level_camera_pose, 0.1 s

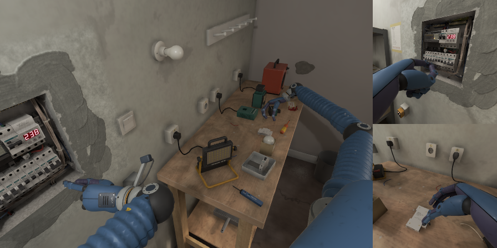R 504 745 1157, -31 81 -50, -85 -1 52, 38, tips 14 15 144, 23 67 142, 6 67 142, -11 68 137. L -288 465 405, -53 53 67, 85 36 38, 0, tips 34 -90 107, 29 -119 142, 6 -31 68, -9 -29 62. Camera 846, -3 55 84, 100 6 0
R626686539469581450415499552038t500500500i500500500m500500500r500500500 L428616351447553567585536538000t500500500i500500500m500500500r500500500

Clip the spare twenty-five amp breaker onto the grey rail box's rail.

R627687541468579448415500553037 Lt500499500m500500501r500501501
